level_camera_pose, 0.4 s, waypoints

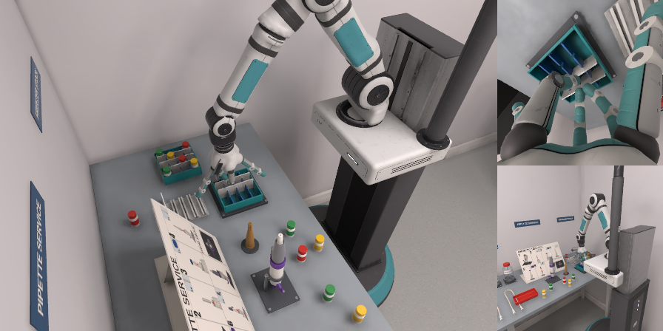R -66 856 792, 4 100 7, -36 -5 93, 10, tips 0 -13 146, 109 -35 133, 7 10 146, -8 10 146, -110 -35 132. Base. Camera 947, 0 71 71, 100 0 0
R484714448504600507464495593010t500500500i500500500m500500500r500500500l500500500 B500500500

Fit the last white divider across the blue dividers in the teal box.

R474709445468594491490506599010i504499496l496499496
